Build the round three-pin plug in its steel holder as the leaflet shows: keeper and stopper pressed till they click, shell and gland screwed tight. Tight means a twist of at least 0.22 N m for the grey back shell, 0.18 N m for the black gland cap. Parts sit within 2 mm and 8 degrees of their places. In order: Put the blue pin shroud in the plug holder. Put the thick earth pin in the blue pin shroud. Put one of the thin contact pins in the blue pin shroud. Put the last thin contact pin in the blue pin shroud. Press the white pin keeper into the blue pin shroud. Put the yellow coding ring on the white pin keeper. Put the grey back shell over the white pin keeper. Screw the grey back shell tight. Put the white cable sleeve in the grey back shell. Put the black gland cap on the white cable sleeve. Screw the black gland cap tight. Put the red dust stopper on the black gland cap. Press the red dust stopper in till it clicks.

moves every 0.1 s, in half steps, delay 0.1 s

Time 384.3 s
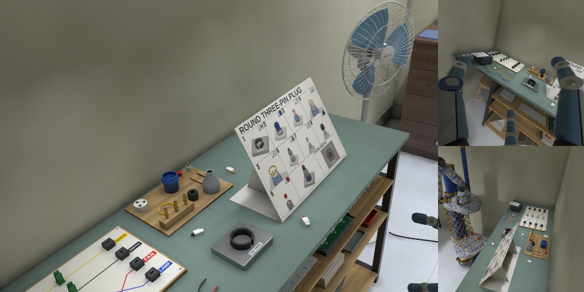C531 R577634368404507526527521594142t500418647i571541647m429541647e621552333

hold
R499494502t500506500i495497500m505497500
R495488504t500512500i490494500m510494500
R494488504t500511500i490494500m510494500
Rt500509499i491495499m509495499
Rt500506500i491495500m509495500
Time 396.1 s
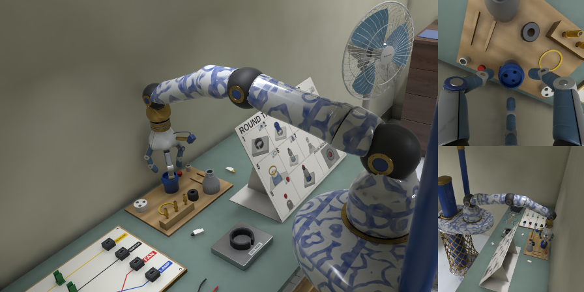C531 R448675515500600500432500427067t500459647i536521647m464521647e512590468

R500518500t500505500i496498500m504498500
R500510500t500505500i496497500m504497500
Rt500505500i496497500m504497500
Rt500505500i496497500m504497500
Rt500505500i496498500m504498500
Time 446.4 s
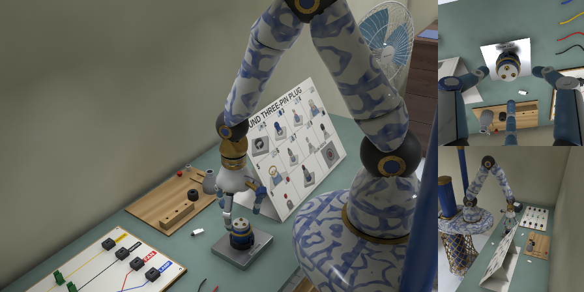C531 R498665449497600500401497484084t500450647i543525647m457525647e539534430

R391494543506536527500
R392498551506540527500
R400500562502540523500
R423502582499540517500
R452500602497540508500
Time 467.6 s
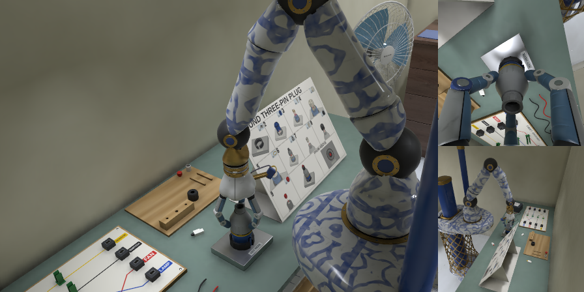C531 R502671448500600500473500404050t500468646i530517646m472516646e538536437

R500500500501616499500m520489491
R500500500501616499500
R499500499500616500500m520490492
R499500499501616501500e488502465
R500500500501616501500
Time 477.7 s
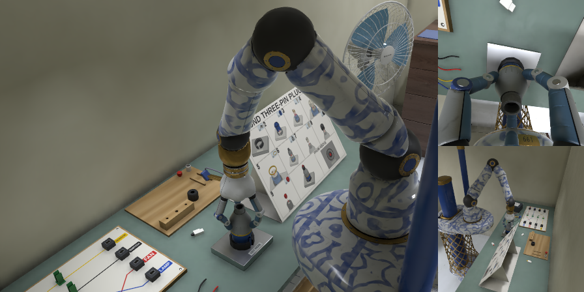C531 R502672448501600500587500550049t500468646i530512646m472519646e524544404

Rt500512496i483495495m513489495
Rt500503499i496500499m503497499
R500502500t500499500i501500500m499500500
R500500500t500499500i501501500m499500500
R500498500t500498500i501501500m498500500
R500494500t500498500i501502500m498501500
R500482500t500495500i503504500m496501500
R500458500i502505500m495501500
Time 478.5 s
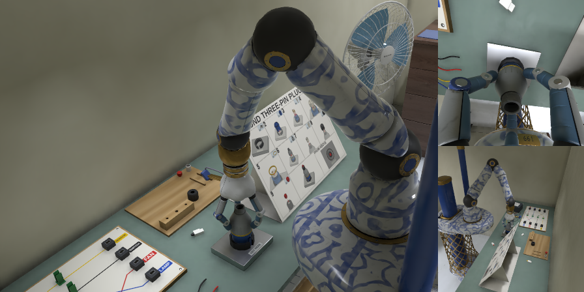C531 R502671448501600500587500549055t500465646i533513647m470520646e524544403

R500438500m497499500
R501430499i500503500m499499500
R501438501
R500466500
R500490500
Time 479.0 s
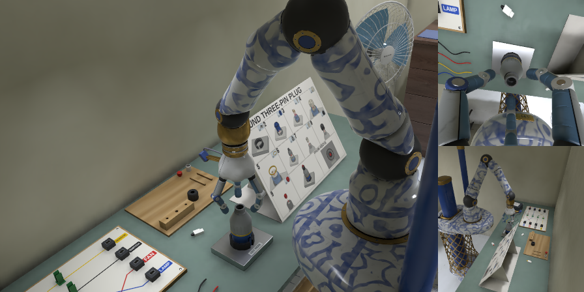C531 R502656448500600500587500549062t500461646i534519647m466520646e536536401

hold
hold
R490482509501498501500t500504500i496499500m503498500
R476466521503494503500t500509500i491496500m508495500
R455474546505482509500t500502499i496498499m503498499
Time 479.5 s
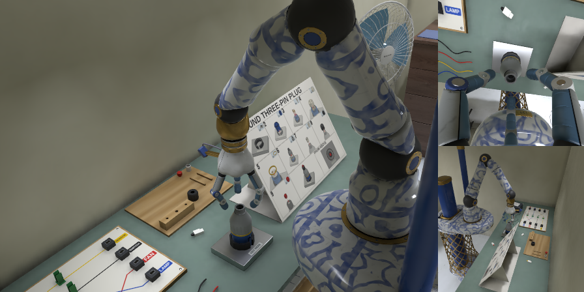C531 R501653449500600500587500550061t500462646i534519647m467520646e538536400

R432490568510470515500t500508498i489494497m511494497e467512529
R419498580520458522500t500503500i498499500m502498500e468512536
R417500582527450527500t500503501i498499501m502498501
R424498586534448526500t500499501i500500501m499500501
R427498592538448522500t500507498i490494497m510495497
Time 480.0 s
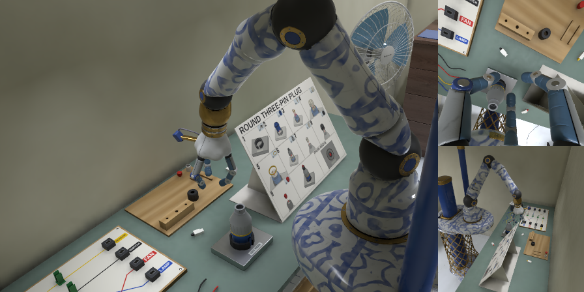C531 R483650467484598511567503574043t500470646i525515646m474515646e532537409

R434500597536448513500t500501500i499500500m501500500
R443498604535450503500t500505499i495497498m506497498
R454498611533450495500t500497501i505503502m496502502
R464498613529450487500t500498501
R473498617522450480500
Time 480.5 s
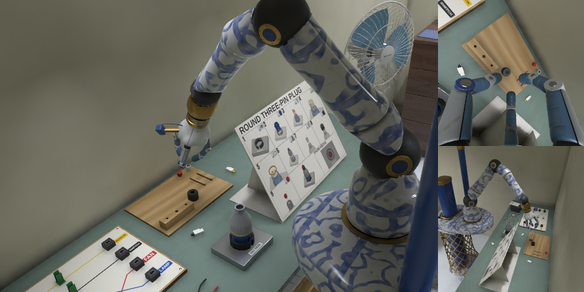C531 R466650495468590528525479595034t500473646i521512645m479512645e525542426

R483502619514450474500
R489512620505450466500
R492524617496448463500
R493550603489448467500
R495572588486450472500
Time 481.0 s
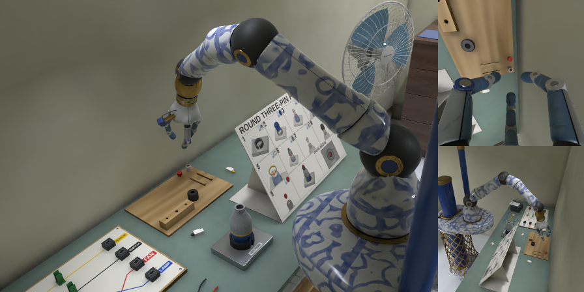C531 R462652527481596522471473592042t500471647i525515647m475514647e515561450

R496590562488458481500
R496600538491468490500
R496586517493482495500
R497564505499492499500
R497534500501498501500
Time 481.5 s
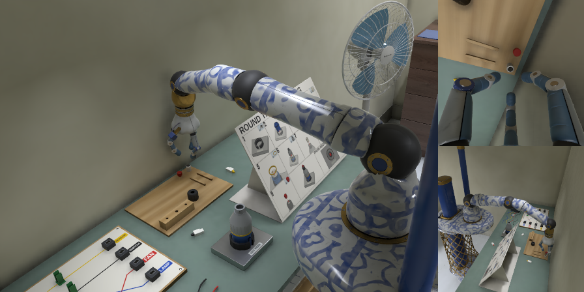C531 R462676541494600507438491578042t500471647i525515647m475514647e515596474

hold
hold
hold
hold
hold
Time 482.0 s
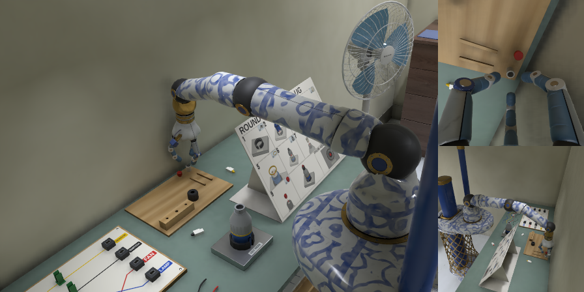C531 R461680541494600507437490577042t500471647i525515647m475514647e515599474

hold
R497512497t500505500i496497500m504498500
R495524494500498500500
R496530496t500505500i495497500m504498500
R499526499501500501500t500505500i495497500m504497500
R500520500t500505500i495497500m504497500
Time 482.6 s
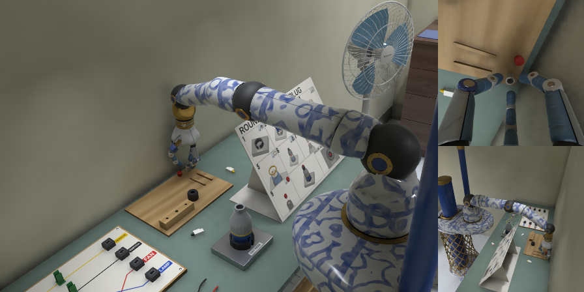C531 R461685540493600507437490577032t500476647i521512647m479512647e514602474

R500512500t500505500i495497500m504497500
Rt500505500i495497500m505498500
R500500500t500505500i495497500m505498500
Rt500505500i495497500m505498500
Rt500505500i495497500m505497500
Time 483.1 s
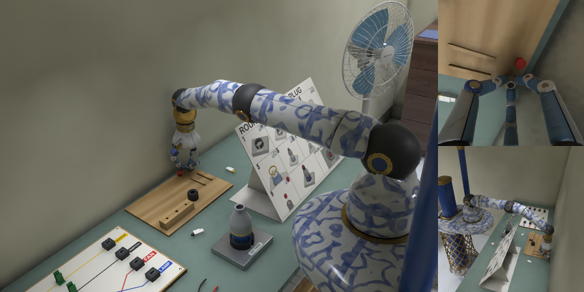C531 R461688540493599507437490577017t500484647i514508647m485509647e514603474

Rt500501499i498499499m501499499
Rt500504497i494496496m506496496
R500496500t500508495i488494492m511493493
R500476500t500511495i486492492m514492492
R500450500500498500500
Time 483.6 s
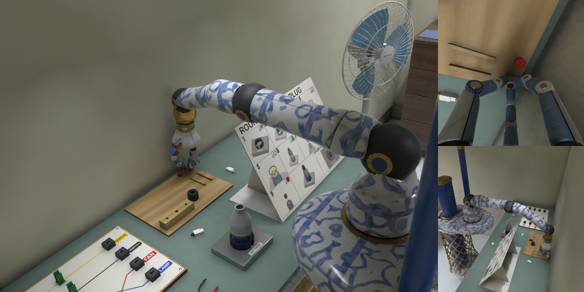C531 R461687540493599507437490577013t500485646i512506646m487507646e514603474

R501420499500496500500
R500398494500494500500e497438481
R501390480499490499500e499428474
R502392463499488499500e501412462
R505406439499486499500
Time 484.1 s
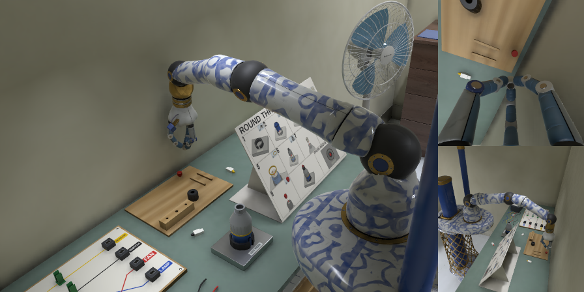C531 R461662538492599507432489573012t500486646i512506646m487507646e514587470

R506424414499484499500
R506450396499484499500
R506474387499486499500
R511490383499486499500
R517496381499486499500
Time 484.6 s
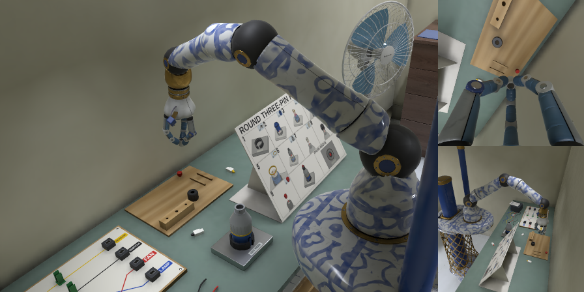C531 R462647512491599506423489563012t500486646i512506646m487507646e516560451

R527500383499484499500
R535500386499484499500
R547500391499486496500
R560502396499486496500
R568502402499484499500e559452452
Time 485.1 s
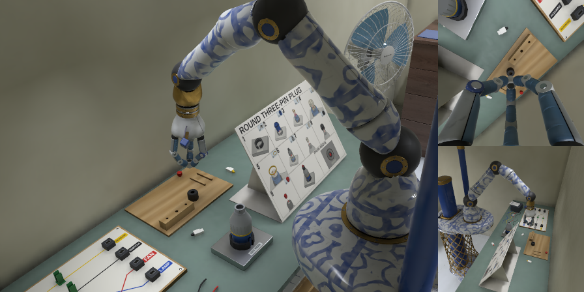C531 R472647481490599505415489551012t500486646i512506646m487507646e526542432

R576500408499484499500e568454459
R581500414499486499500e574458469
R585500418499486499500e578462476
R584502420497488497500e579468480
R576506426497492497500
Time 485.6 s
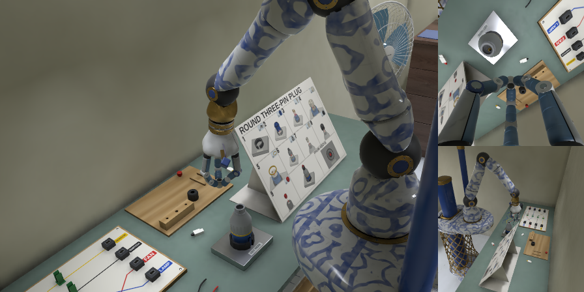C531 R493647457489599504409488539012t500486646i512506646m487507646e546529422

R551522452
R525534477
R507526493500500497500
R503508497
hold
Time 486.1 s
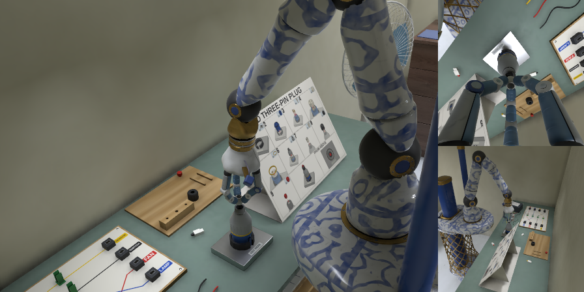C531 R502653448490599503408490537012t500486646i512506646m487507646e553527420

hold
hold
hold
hold
R497506500497500494500
R496514501495500488500
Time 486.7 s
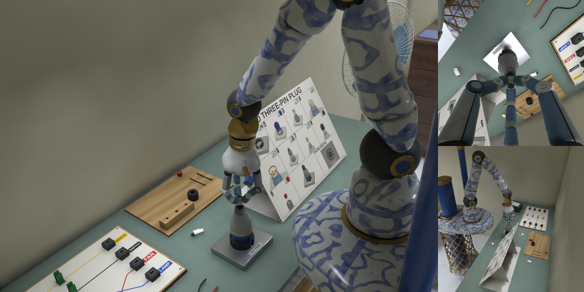C531 R502653448491600503408490537012t500486646i512506646m487507646e553527420

R497514500
R500510500
R501508499m512492493
R500508500
R500506500
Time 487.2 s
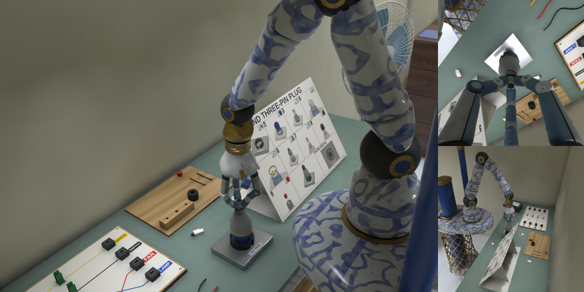C531 R502656448496600501407496537012t500486646i512506646m487507646e547529420

hold
hold
R500500500
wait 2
R500500500500494500500t500505498i493497497m506496497
R500500500500490500500t500501500i499500500m501500500
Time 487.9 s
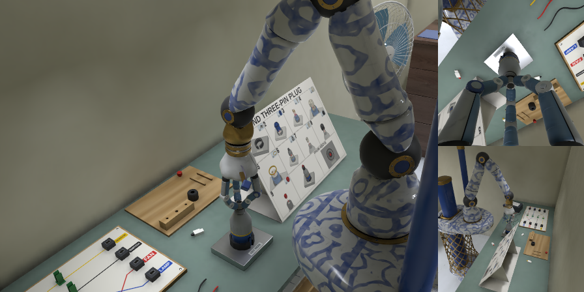C531 R502657448496600501407496537012t500486646i512506646m487507646e547529420

R500500500500492500500t500499500i501500500m499500500
R500498500t500498500i501501500m499501500
R500494500t500498499i502501499m498501499
R499488501t500497499i502501499m498501499
R494470503t500492500i508505500m493504500
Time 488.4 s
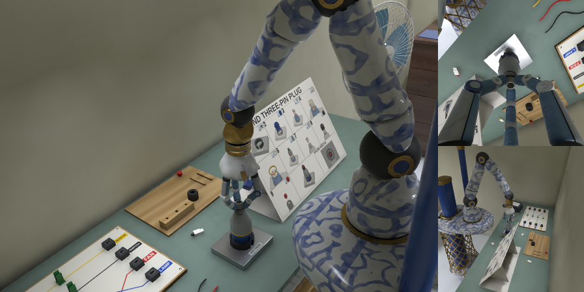C531 R502656448496600501405496532017t500483647i514507647m485508646e547529420

R484456509500496503500t500487501i513508501m488507501
R451466523505484512500t500483501i516510501m485509501
R417484536510472518500t500487500
R401494545517464525500
R403498554521458530500m497502500
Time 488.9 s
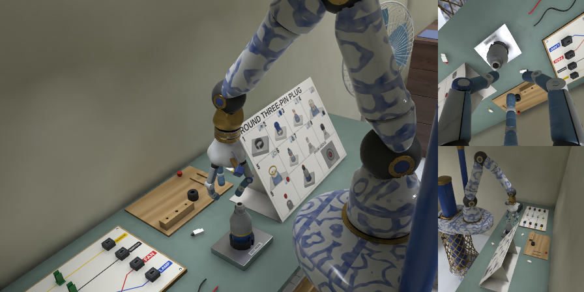C531 R491649453488599503403488521051t500466647i529517647m471517647e549529421

R414498569525454526500
R424500584526454517500
R443500599524456506500
R464502610520456493500
R481514611514456482500e453540558
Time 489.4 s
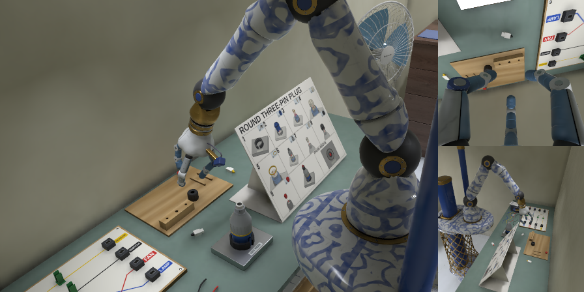C531 R469648473469594514407473476057t500463647i531518647m468518647e539534431

R491534607507456472500
R494564589498454467500
R495588566491456465500
R496602541490462471500
R498602518493470480500
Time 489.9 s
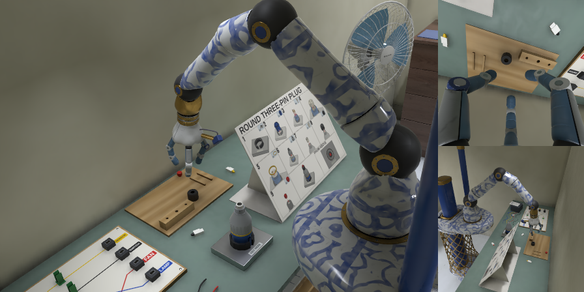C531 R467662499490599505422495437057t500463647i531518647m468518647e523552451

R500582506495484488500
R500558500497494497500
R500530500
hold
hold
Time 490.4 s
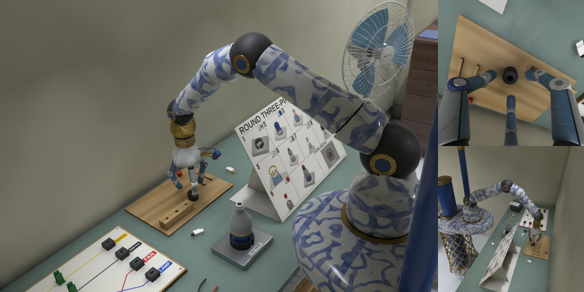C531 R467681501500600499432500426057t500463647i531518647m468518647e515568459

hold
hold
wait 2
R501510501t500505500i495497500m505497500
R501522504
R500528503t500505500i495497500
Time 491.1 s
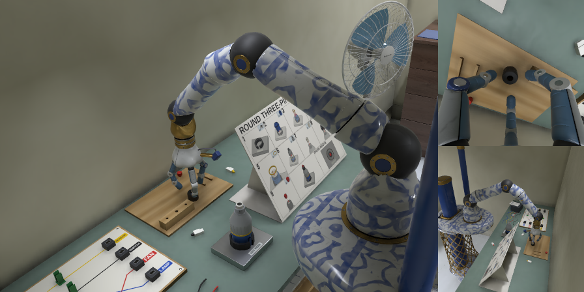C531 R467682501500600500432500427056t500464647i531518647m469518647e515568459

R500526500t500505500i495497500m505497500
R500518500t500505500i495497500m505497500
R500512500t500505500i495497500m505497500
Rt500505500i495497500m505497500
Rt500505500i495497500m505497500
